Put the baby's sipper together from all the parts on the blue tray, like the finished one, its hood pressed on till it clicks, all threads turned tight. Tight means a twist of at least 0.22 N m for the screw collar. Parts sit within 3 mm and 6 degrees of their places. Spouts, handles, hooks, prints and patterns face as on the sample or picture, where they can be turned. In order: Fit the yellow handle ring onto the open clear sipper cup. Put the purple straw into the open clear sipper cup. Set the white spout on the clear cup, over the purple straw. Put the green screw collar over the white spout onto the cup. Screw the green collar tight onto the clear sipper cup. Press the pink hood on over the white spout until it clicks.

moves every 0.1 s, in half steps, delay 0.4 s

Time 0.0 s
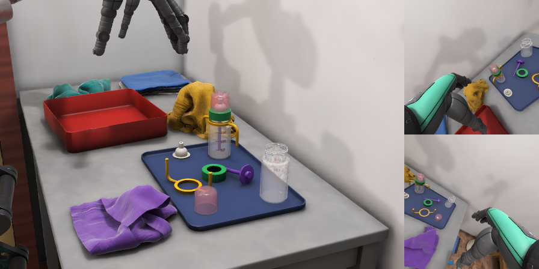C522 R479538439499600500597501526096t515488623i521606624m504606625r487607622l472604602e403547402 L470556554499600499403499475096t515512623i521394624m504394625r487393622l472396602e406529621

hold
R500508500 L500508500e511526498
R503524499e511528502 L502526501e530578494
R506544502499500502500e518552505 L504546501501500503500e544618488
R506550502e526568508 L504554501e544626484
R502544501e528570509 L503546499e540618479
R497530498e523556505 L496530499e537598477
R492508497501500498500e512530503 L492508497499500497500e528558483
R492496497 L494496498
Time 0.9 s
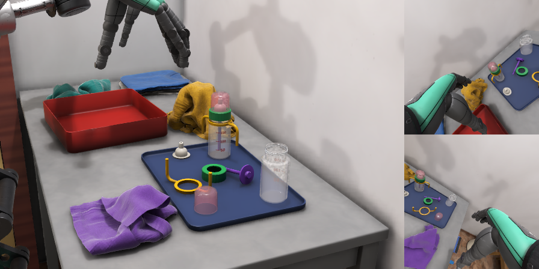C522 R480546440499600500597501526096t515488623i521606624m504606625r487607622l472604602e407557403 L471564554498600499403498475096t515512623i521394624m504394625r487393622l472396602e414550619

hold
hold
hold
hold
B500497501
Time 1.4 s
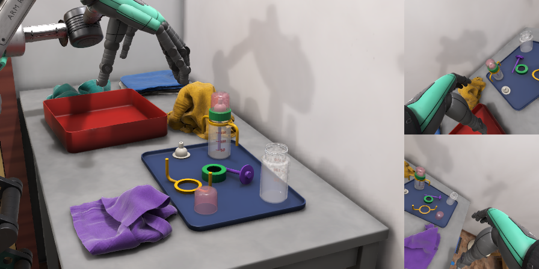C522 R479549439500600500597500526096t515488623i521606624m504606625r487607622l472604602e410564404 L470567554500600499403500475096t515512623i521394624m504394625r487393622l472396602e419563616

R499500502 B499491502
B499483503
B498475504
B498468506
B497462507
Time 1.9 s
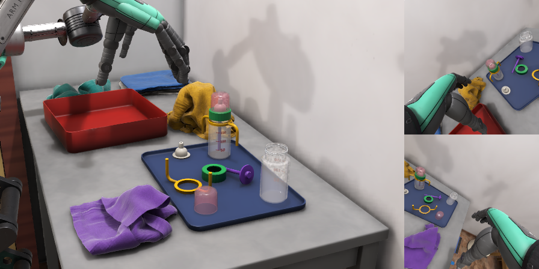C522 R479549439499600500597501526096t515488623i521606624m504606625r487607622l472604602e411564402 L470567554500600499403499474096t515512623i521394624m504394625r487393622l472396602e419563614

B497456508
B496451509
B496447510
B496444511
B496441511
